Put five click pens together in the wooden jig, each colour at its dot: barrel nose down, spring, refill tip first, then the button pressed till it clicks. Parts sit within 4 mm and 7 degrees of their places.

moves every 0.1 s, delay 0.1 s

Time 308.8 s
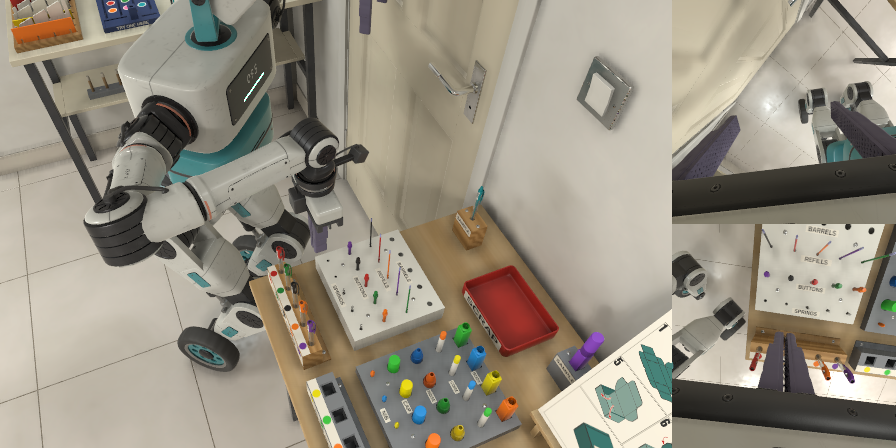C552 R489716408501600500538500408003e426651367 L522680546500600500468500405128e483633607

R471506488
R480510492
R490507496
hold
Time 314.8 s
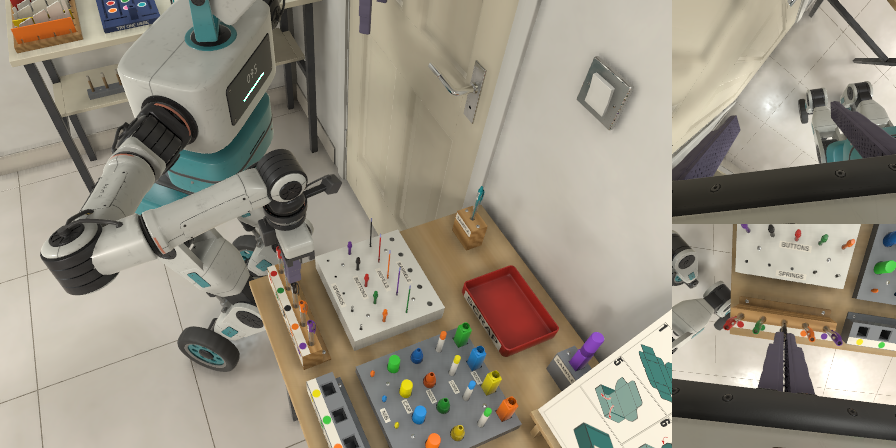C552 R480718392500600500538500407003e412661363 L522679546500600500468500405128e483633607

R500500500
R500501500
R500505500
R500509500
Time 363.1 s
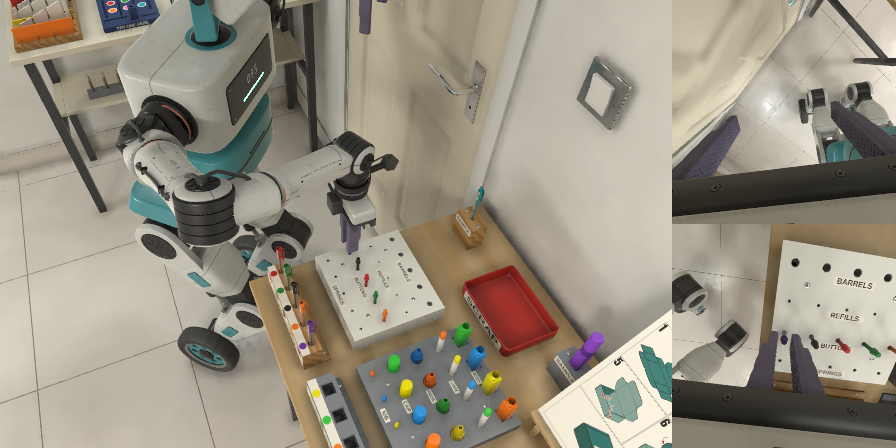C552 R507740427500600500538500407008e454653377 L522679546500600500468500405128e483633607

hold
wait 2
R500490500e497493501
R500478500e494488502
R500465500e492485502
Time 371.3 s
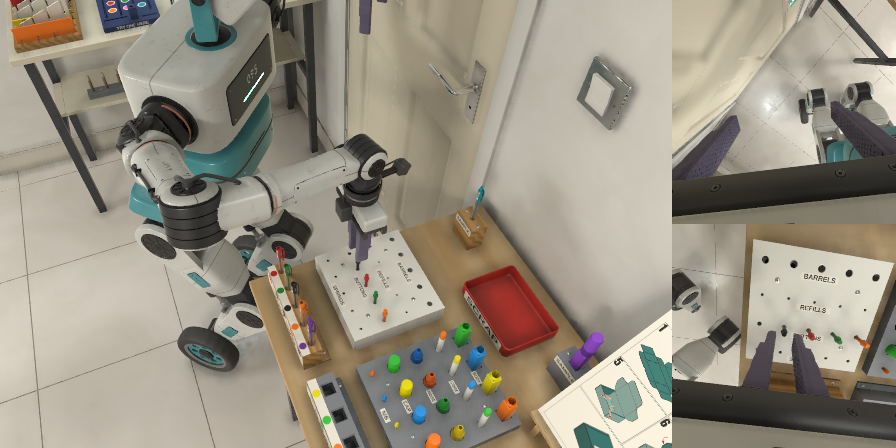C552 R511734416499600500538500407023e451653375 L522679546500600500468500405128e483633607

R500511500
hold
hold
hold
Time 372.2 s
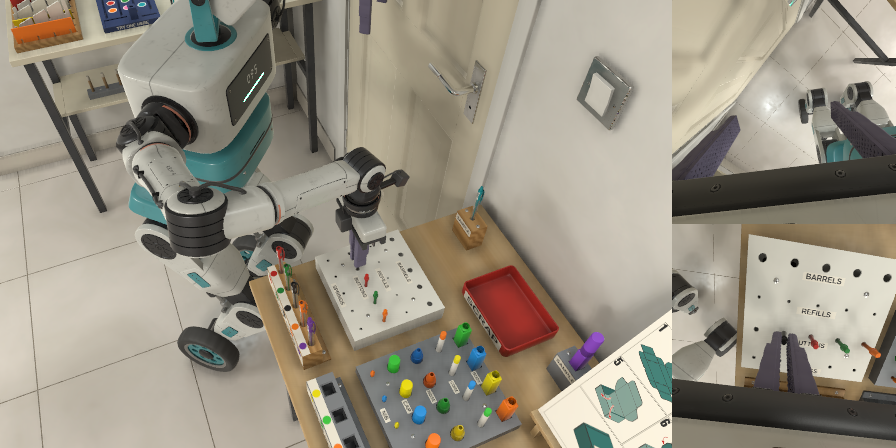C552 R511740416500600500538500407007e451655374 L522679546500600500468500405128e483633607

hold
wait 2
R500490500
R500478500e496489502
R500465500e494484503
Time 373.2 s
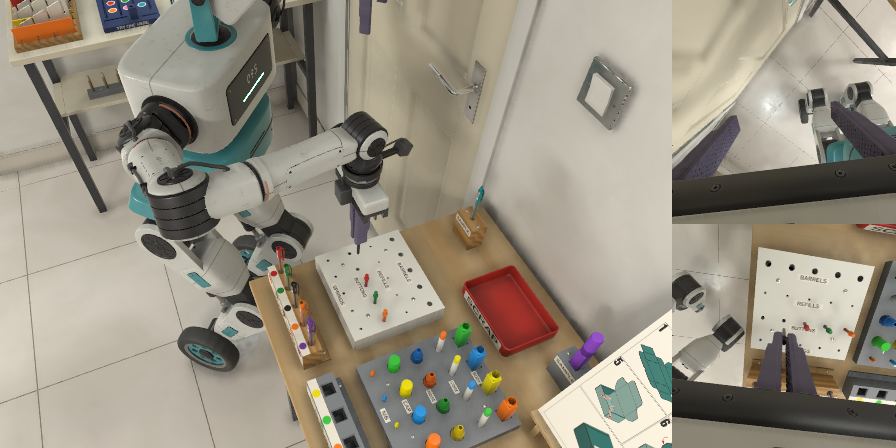C552 R511718416500600500538500407006e448647376 L522679546500600500468500405128e483633607

R480461484
R471475477
R463488471
R460496469
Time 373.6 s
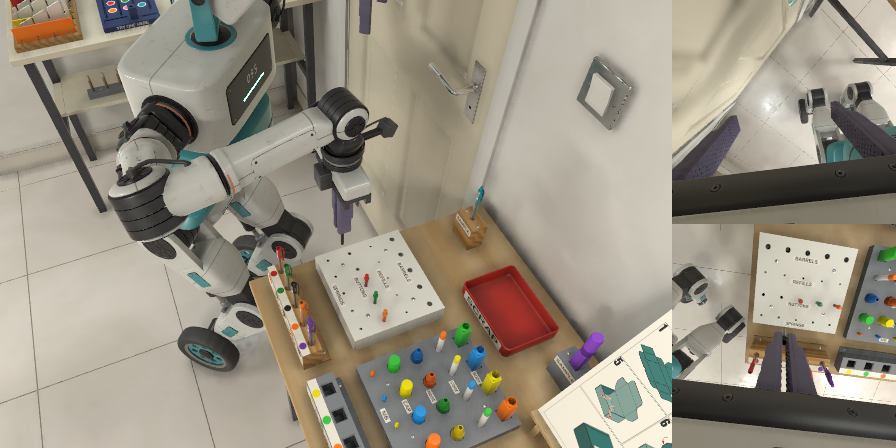C552 R501703408501600500538500407006e437644373 L522680546500600500468500405128e483633607

R461500469
R464503471
R469506476
R480513484
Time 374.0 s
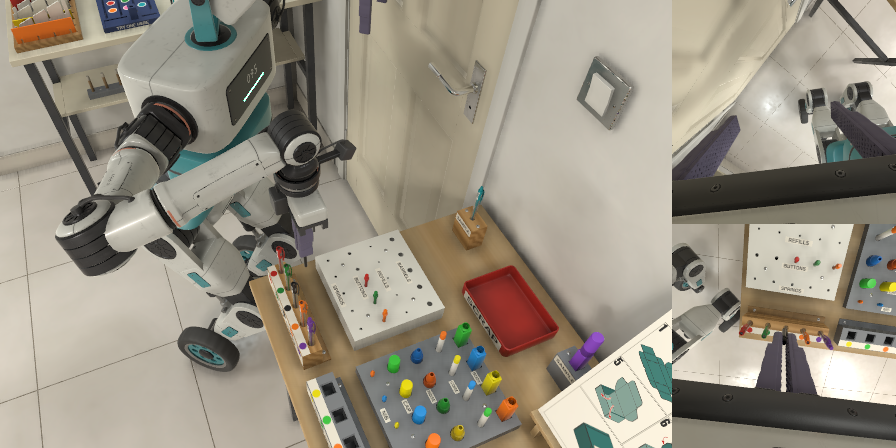C552 R484703395501600500538500407006e419653365 L522679546500600500468500405128e483633607

R490517492e488510497
R497512497e494503499
hold
R500500500
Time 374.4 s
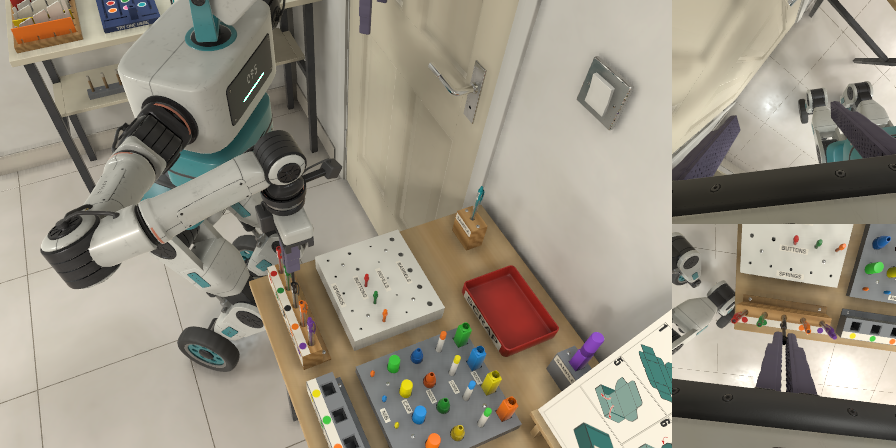C552 R480708392500600500538500407006e413658364 L522679546500600500468500405128e483633607

R500500500
R500501500
R500505500
R500508500
R501508500
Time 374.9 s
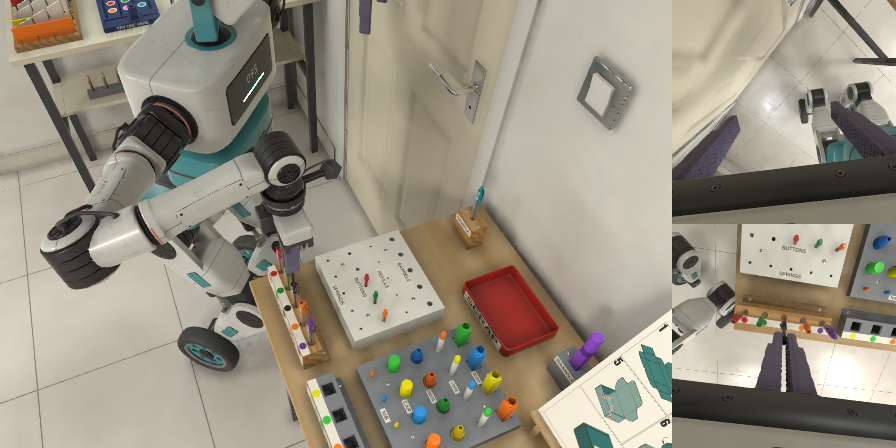C552 R480709392500600500538500407006e412658363 L522679546500600500468500405128e483633607

R502507501
R501506501
R500506500
R500506500
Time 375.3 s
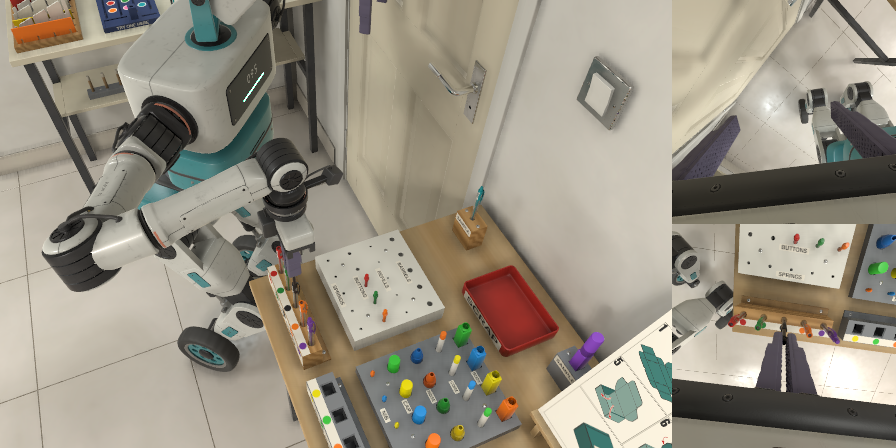C552 R480713392500600500538500407006e413659363 L522679546500600500468500405128e483633607

R499505500
R499503499
hold
hold
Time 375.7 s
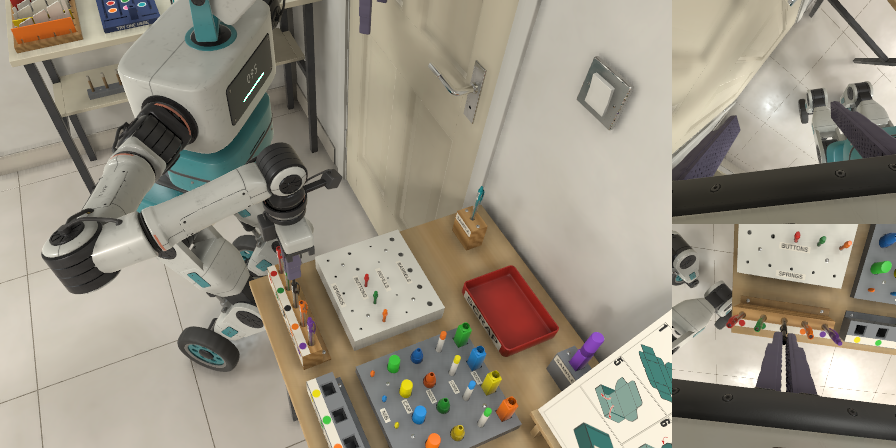C552 R480715392500600500538500407006e412660363 L522679546500600500468500405128e483633607

hold
R500508500
R500516500
R499519500
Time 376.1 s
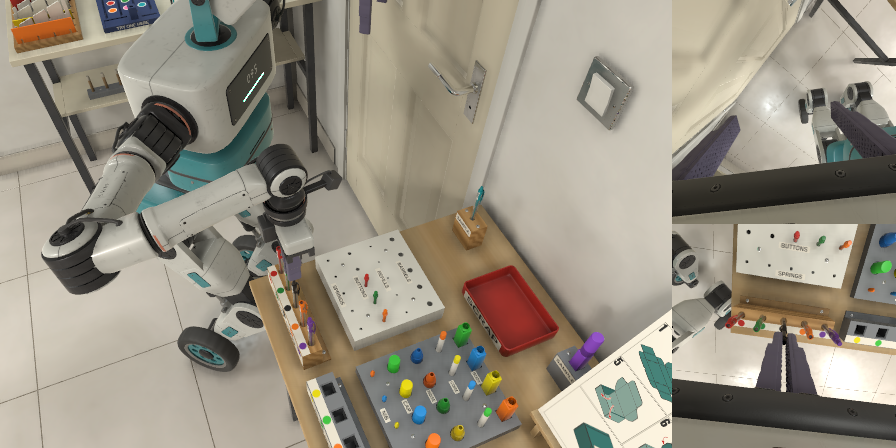C552 R480716392500600500538500407006e412661363 L522679546500600500468500405128e483633607

R500519500
R500516500
R499514500
R498515500
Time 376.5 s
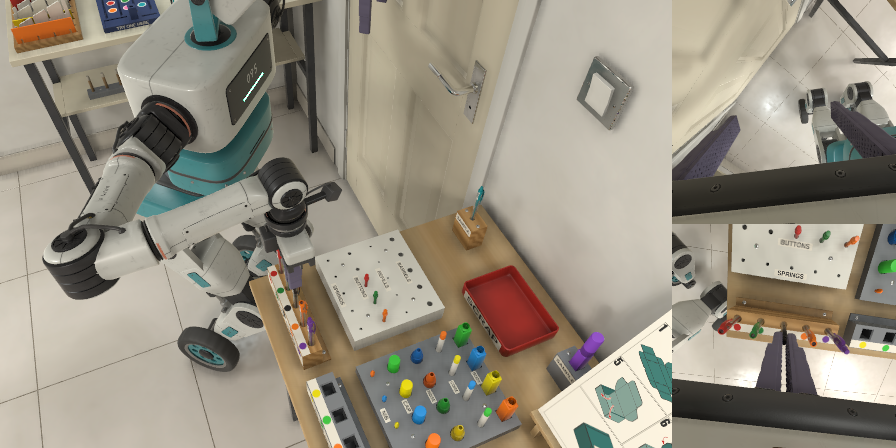C552 R480722392501600500538499407006e412663362 L521679546500600500468500405128e483633607

hold
hold
R498502499
R498492499
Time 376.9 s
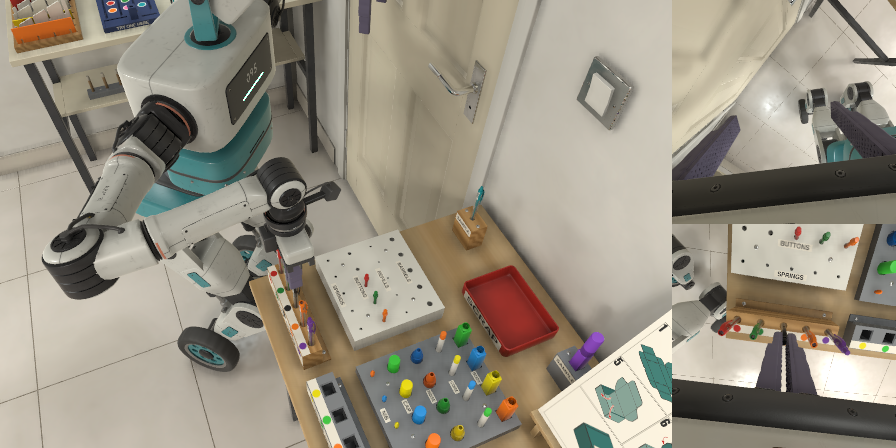C552 R480722392501600499538499407006e411663362 L521680546500600500468500405128e483633607

R499491499
R499494500
R500498500
hold
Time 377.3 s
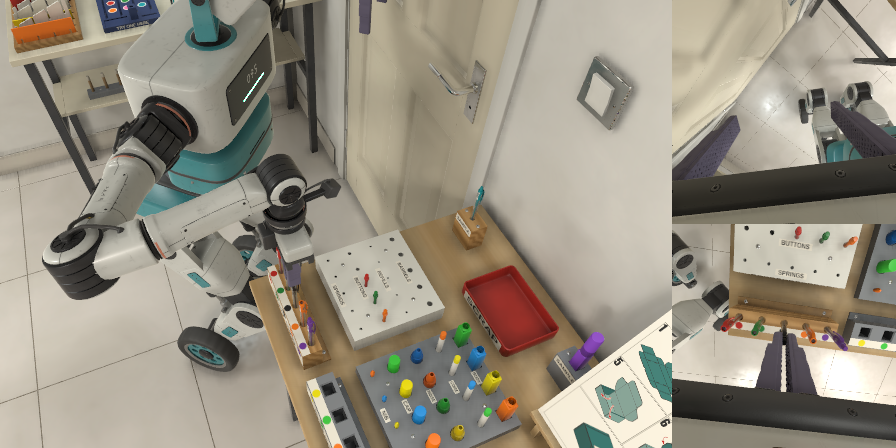C552 R480720392500600500538500407006e411663362 L522679546500600500468500405128e483633607

R500501500
R500505500
R500508500
R500506500
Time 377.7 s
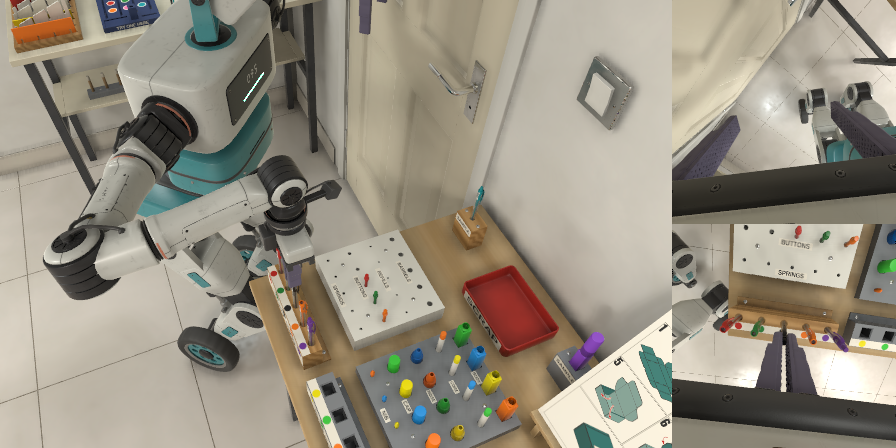C552 R480721392500600500538500407006e412663362 L522679546500600500468500405128e483633607

hold
hold
R500500500500500500517
hold
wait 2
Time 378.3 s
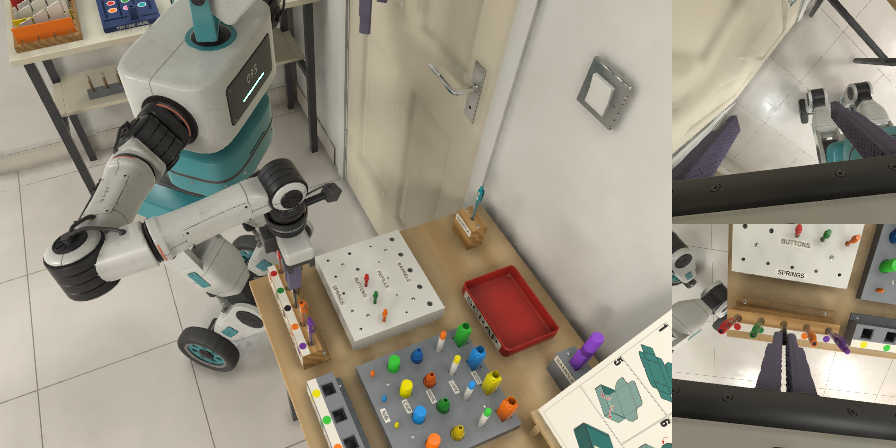C552 R480722392500600500538500407006e412664362 L522679546500600500468500405128e483633607

hold
hold
hold
hold
R502489501e501493501
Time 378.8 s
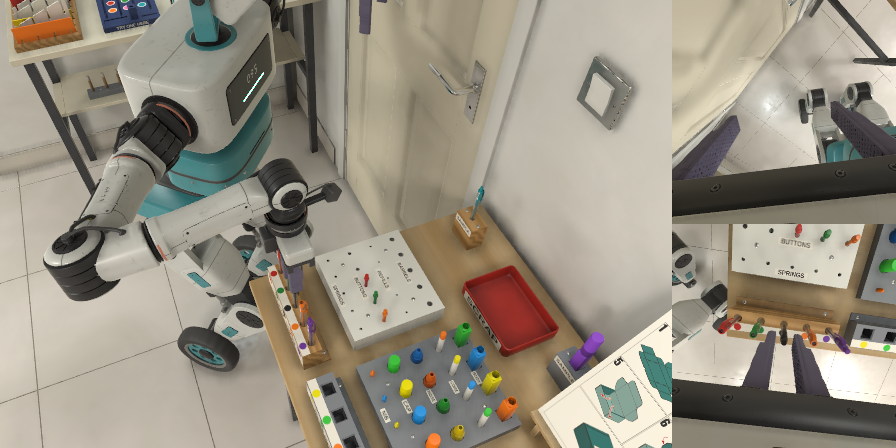C552 R480722392500600500538500407023e412664362 L522679546500600500468500405128e483633607

R506480503e507486503
R521483508e522480505
R536491514e536477508
R544497518e544478512
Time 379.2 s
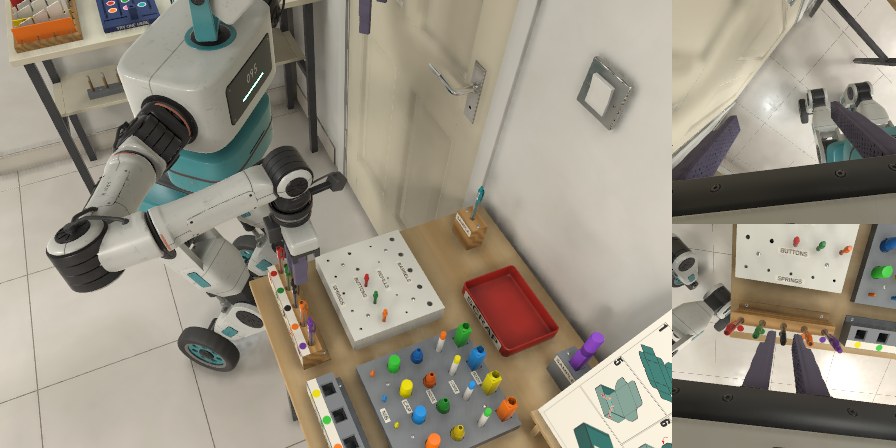C552 R484716393500600500538500407023e416658363 L521679546500600500468500405128e483633607

R546501519e545482514
R545507518e544489515
R543515517e542495516
R535527514e533503512
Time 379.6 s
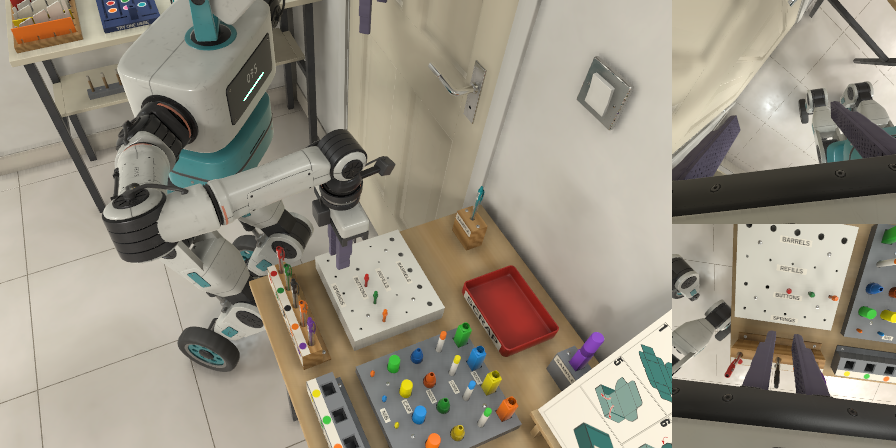C552 R504717402499600500538500407023e436650370 L522679546500600500468500405128e483633607

R524536509e525510507
R513539504e514513501
R505536501e507513498
R500529500e504511498
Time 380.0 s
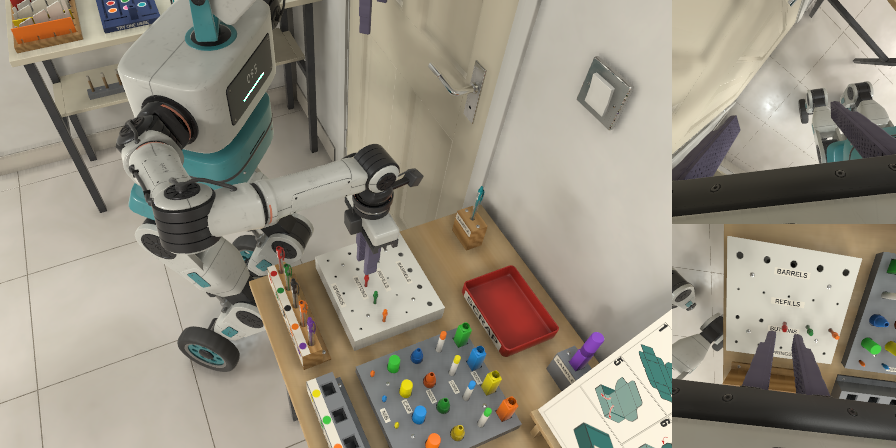C552 R515731406499600500537500407023e449653374 L522679546500600500468500405128e483633607

R500521500
R500510500
hold
hold
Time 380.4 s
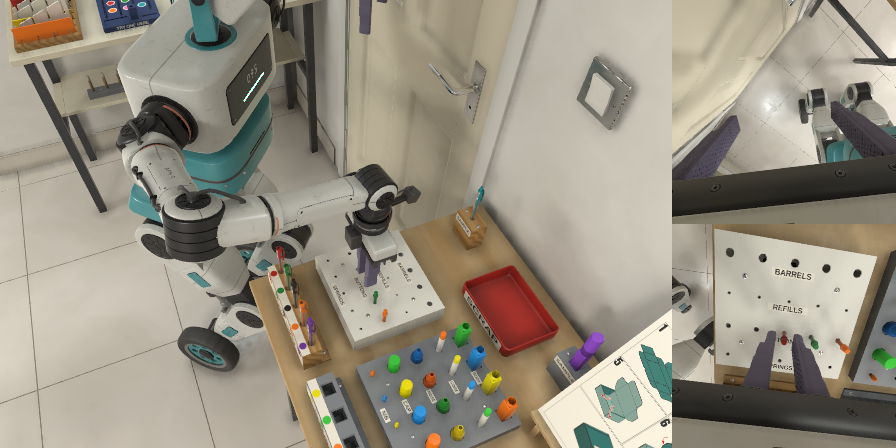C552 R516740406500600500538500407023e450657373 L522679546500600500468500405128e483633607

R500500500
R500500500500500500477
hold
hold
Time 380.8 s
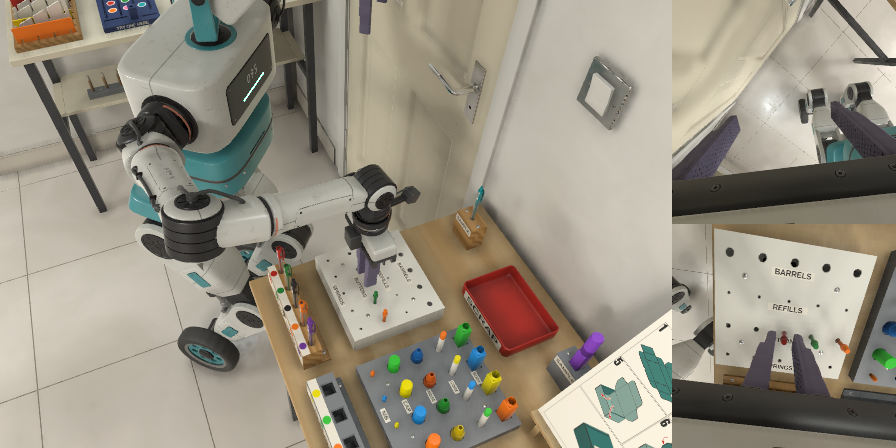C552 R515740406500600500538500407022e450657373 L522679546500600500468500405128e483633607

hold
hold
hold
R500492500
R500482500
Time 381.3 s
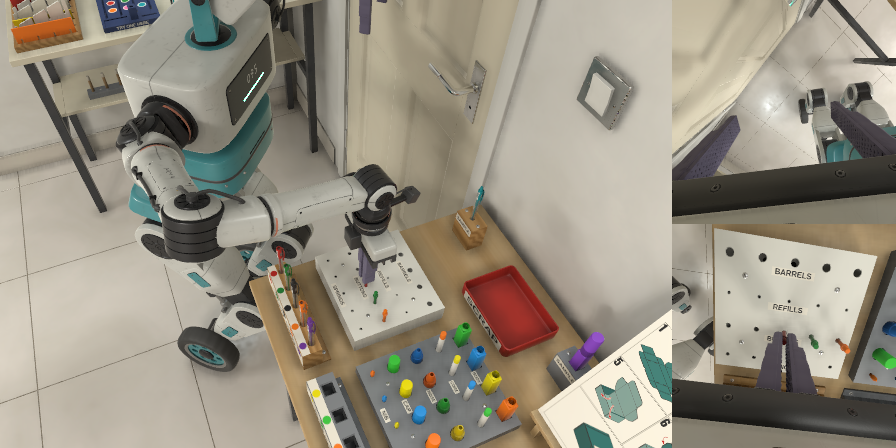C552 R515740406500600500538500407006e450657373 L522679546500600500468500405128e483633607

R500468500
R500457500
R498449500
R495447501e492479506
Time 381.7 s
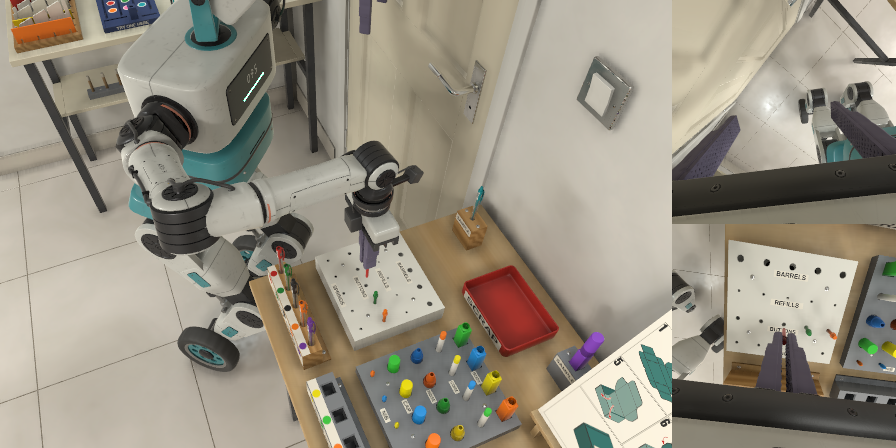C552 R515724406500600500538500407006e448652374 L522679546500600500468500405128e483633607

R485451503e486480503
R472459504e478485498
R459475505e469494491
R450490507e464502487
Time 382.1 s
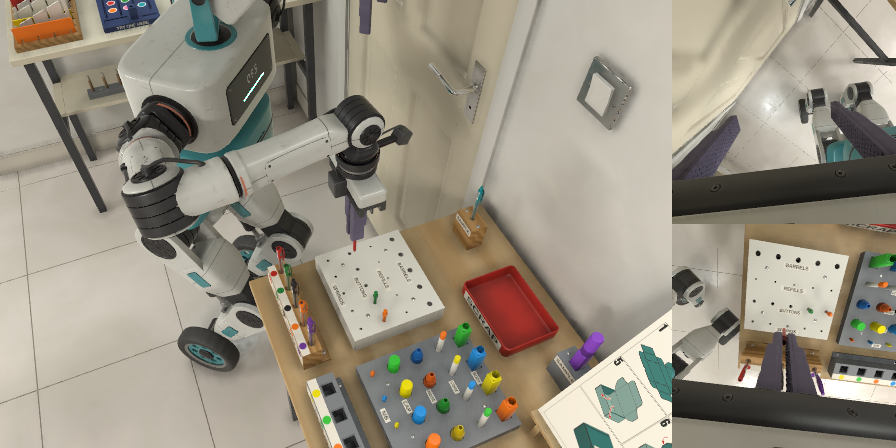C552 R506704407501600500538499407006e441644374 L522680546500600500468500405128e483633607

R446498508e462507486
R445500508e462511487
R449502507e465513489
R456506506
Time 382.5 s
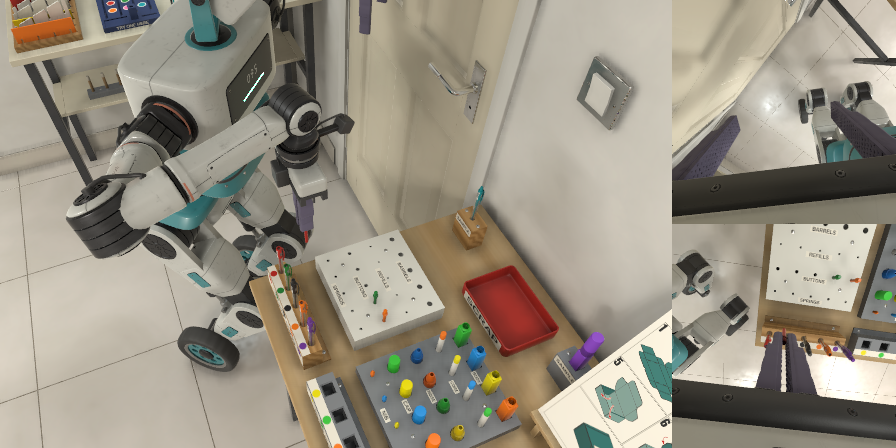C552 R483703411501600500538499407006e424647368 L522680546500600500468500405128e483633607

R471513504
R485519502
R494514501
hold
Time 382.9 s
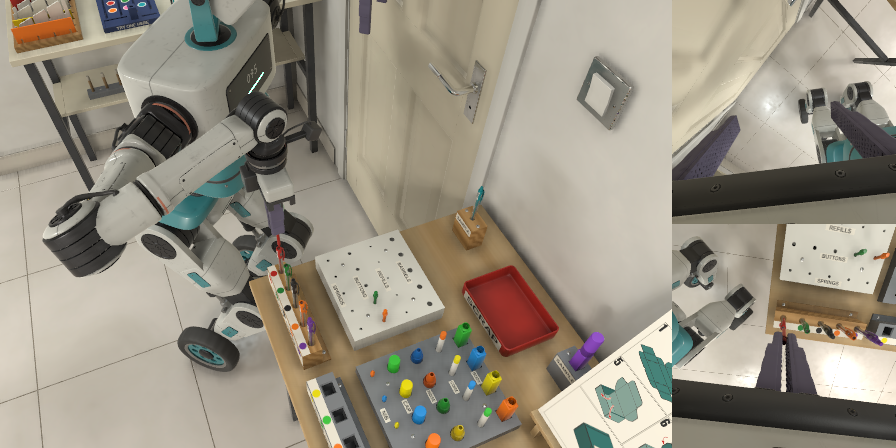C552 R472708412500600500538500407006e415653365 L522679546500600500468500405128e483633607

hold
hold
R500505500
R500509500
R501508501
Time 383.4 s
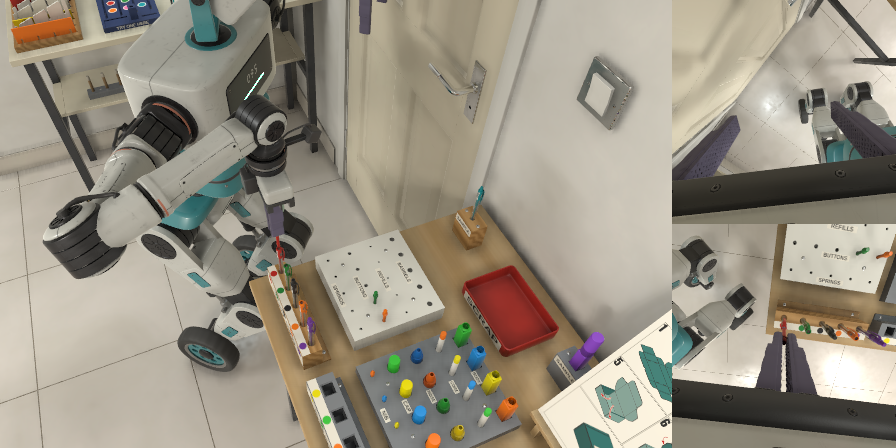C552 R472709412500600500538500407006e415654365 L522679546500600500468500405128e483633607

R502506501
R502506500
R500506500
R499506500
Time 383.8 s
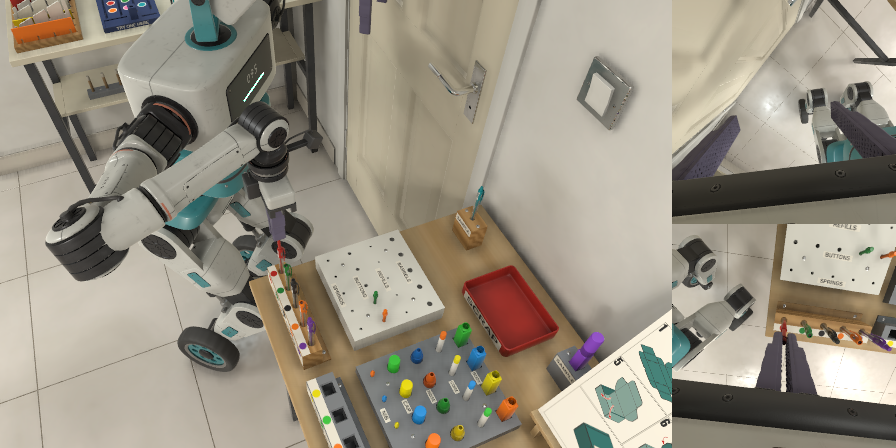C552 R472713412500600500538500407006e415655364 L522679546500600500468500405128e483633607

R499505499
R499503499
hold
hold
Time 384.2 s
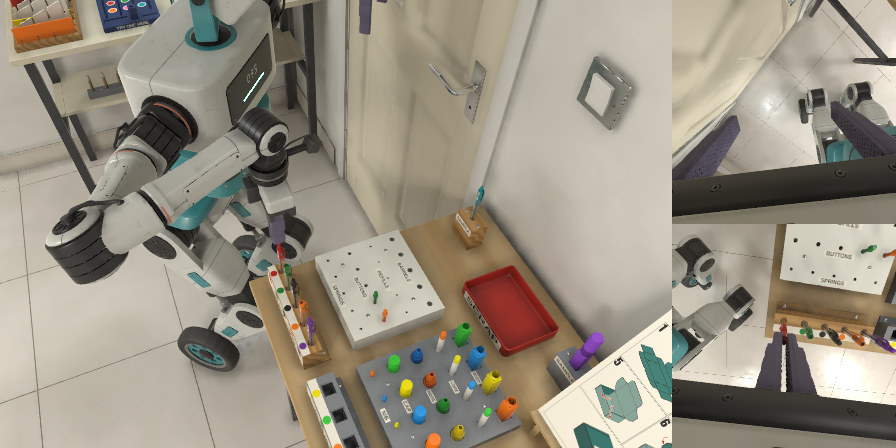C552 R472715412500600500538500407006e415656364 L522679546500600500468500405128e483633607

hold
R500508500
R500516500
R500519500
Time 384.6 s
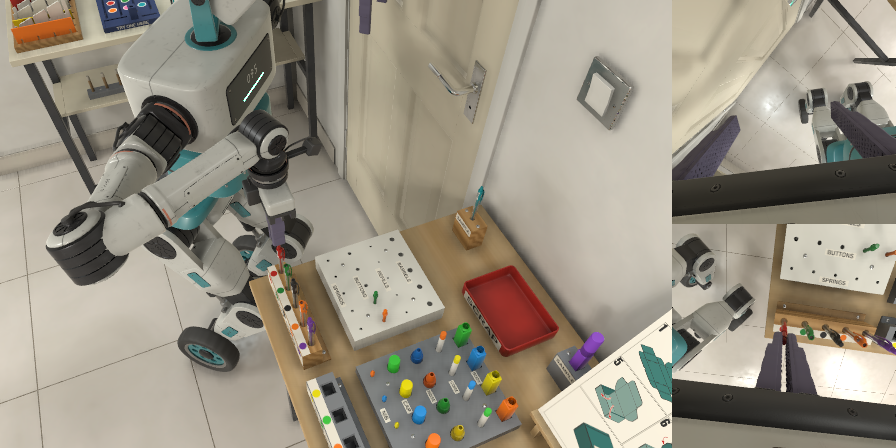C552 R472717412500600500538500407006e415656364 L522679546500600500468500405128e483633607

R500519500
R500516500e499503499
R499514500e500501500
R498515499
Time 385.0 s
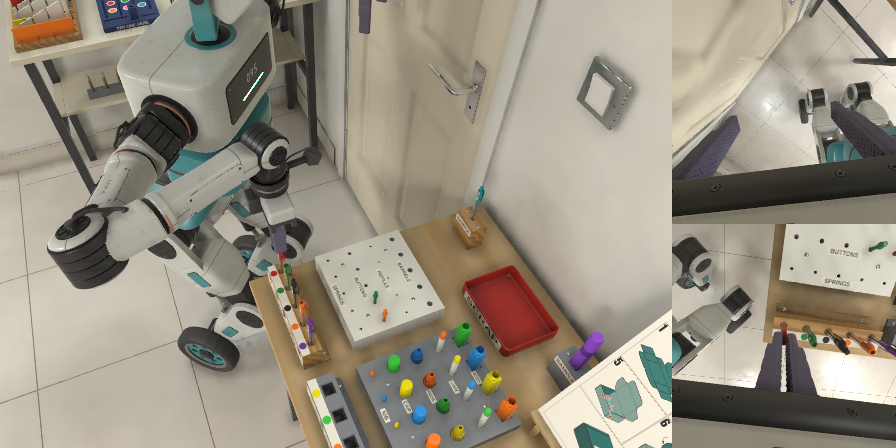C552 R472722412501600500537499407006e415658363 L521679546500600500468500405128e483633607

hold
hold
hold
R498502499
R498493499
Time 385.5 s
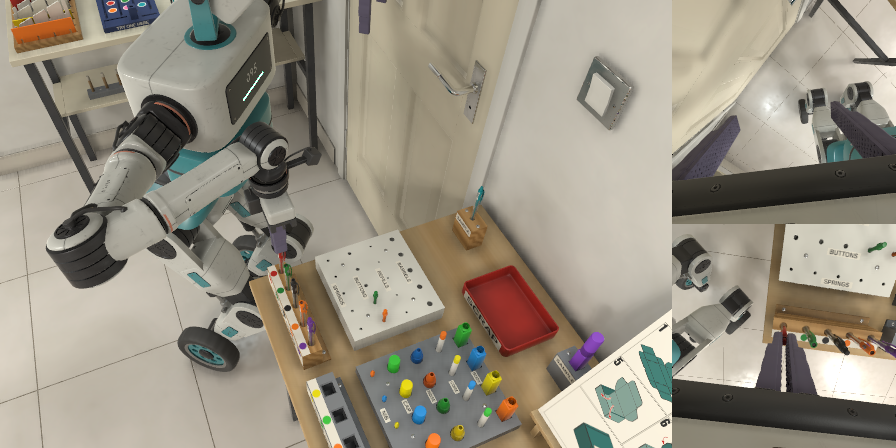C552 R472722412501600500537499407006e415658363 L521680546500600500468500405128e483633607

R499491500
R499493501
hold
hold
